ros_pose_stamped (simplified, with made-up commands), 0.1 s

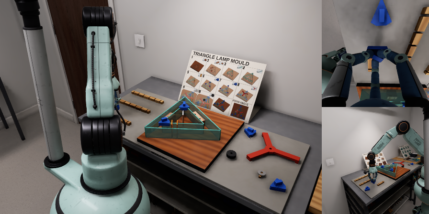R 341 373 92, 0 0 -100, 89 -46 0, 11, tips 0 -13 146, 12 6 146, -12 7 146. Base. Camera -403 -551 756, 66 54 -52, 61 -79 -5
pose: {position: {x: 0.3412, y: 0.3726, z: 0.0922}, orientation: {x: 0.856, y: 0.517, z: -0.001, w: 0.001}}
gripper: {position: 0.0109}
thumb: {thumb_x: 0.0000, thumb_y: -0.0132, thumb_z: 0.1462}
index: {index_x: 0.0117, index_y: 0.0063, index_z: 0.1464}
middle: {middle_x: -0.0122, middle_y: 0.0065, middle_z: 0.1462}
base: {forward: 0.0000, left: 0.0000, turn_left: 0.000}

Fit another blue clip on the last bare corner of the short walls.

pose: {position: {x: 0.3458, y: 0.3512, z: 0.1432}, orientation: {x: 0.830, y: 0.558, z: -0.001, w: 0.001}}
gripper: {position: 0.0000}
thumb: {thumb_x: 0.0000, thumb_y: -0.0086, thumb_z: 0.1443}
index: {index_x: 0.0043, index_y: 0.0029, index_z: 0.1428}
middle: {middle_x: -0.0049, middle_y: 0.0033, middle_z: 0.1434}
base: {forward: -0.0001, left: -0.0001, turn_left: 0.000}
